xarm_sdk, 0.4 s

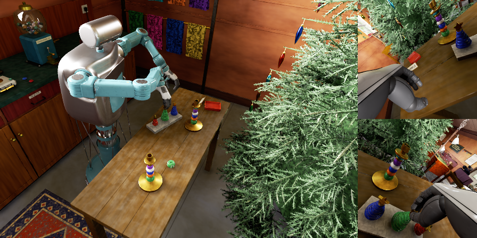R 430 58 139, 0 0 -100, 66 -75 0, 6, tips 14 36 123, 22 54 124, 7 59 124. L 401 347 104, 0 0 -100, -100 0 0, 30, tips 15 -24 124, 24 -69 126, 6 -69 125. Base. Camera 704 -1074 1010, -12 76 -64, 98 21 6
right.set_servo_cartesian([430.4, 57.7, 139.3, 179.8, -0.1, 41.5])
right.set_gripper_position(50)
right.move_thumb(14.3, 35.9, 123.4)
right.move_index(22.5, 54.4, 123.6)
right.move_middle(6.9, 58.6, 124.0)
left.set_servo_cartesian([401.4, 347.3, 104.3, -179.9, 0.2, -90.1])
left.set_gripper_position(265)
left.move_thumb(15.4, -24.1, 124.3)
left.move_index(23.7, -69.0, 125.5)
left.move_middle(6.5, -69.2, 124.8)
base.move(0.0, 0.0, 0.0)

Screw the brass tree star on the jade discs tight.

right.set_servo_cartesian([427.8, 60.2, 138.7, 180.2, 0.1, 71.6])
right.set_gripper_position(302)
right.move_thumb(15.2, 22.0, 124.4)
right.move_index(22.6, 74.1, 124.8)
right.move_middle(6.7, 71.6, 125.0)
left.set_servo_cartesian([401.3, 347.3, 104.3, -179.9, 0.2, -90.0])
left.set_gripper_position(264)
left.move_thumb(15.1, -23.5, 124.3)
left.move_index(23.7, -68.9, 125.5)
left.move_middle(6.5, -69.3, 124.8)
